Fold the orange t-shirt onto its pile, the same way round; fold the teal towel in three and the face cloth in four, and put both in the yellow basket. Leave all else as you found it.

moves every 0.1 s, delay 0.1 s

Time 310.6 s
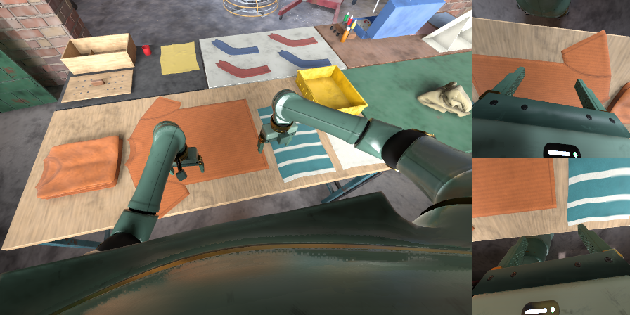C560 R539650342501600500593499537095e595585298 L455656319500600500400500497095e440612248

R499497504500484500494 L485494492500517500494
R500497504500483500500 L485495492500517500500
R500496503500483500494 L485495492500517500495
R500496503500483500500 L485494492499517500500
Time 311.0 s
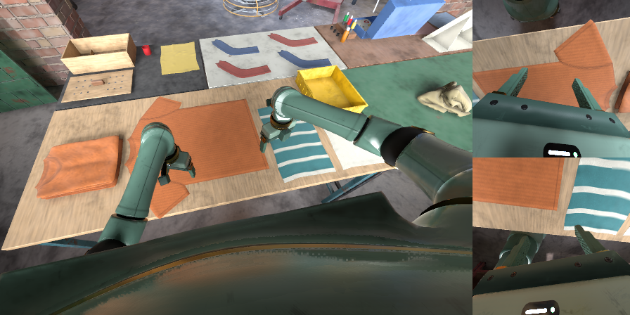C560 R539649344501600500581499558083e594584299 L449654315500600501402500520084e434612245

R500496504501483500495 L484494492499517500494
R499497504501483500500 L484494492500517500500
R499497504500483500494 L484494492500517500494
R499497504500482500500 L484494491500517500500
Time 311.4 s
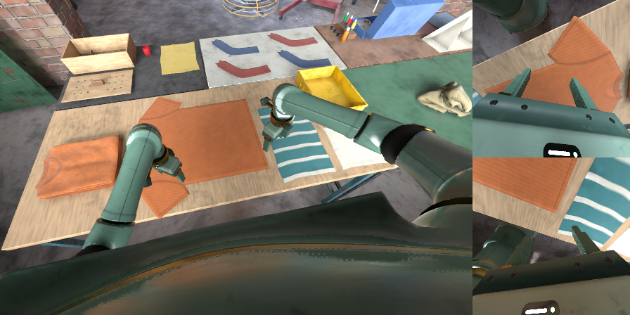C560 R538648345501600501565499576072e593584300 L442652312500600500410500544072e427612242

R500496504500482500495 L485494492500517500495
R500496504500483500500 L485494492500517500500
R500496504500483500494 L485494492500517500494
R499496504500483501500 L485494491500517500500
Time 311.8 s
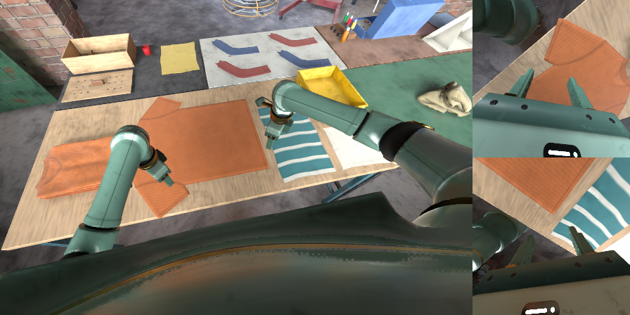C560 R538646347501600500543499590061e593583301 L436649309500600501424500565061e420611239

R499496504500483500494 L484494491499517500495
R500497504500483500500 L484494492499517500500
R500497504500483500495 L484494492500517500494
R500496504500483500500 L485494492500517500500
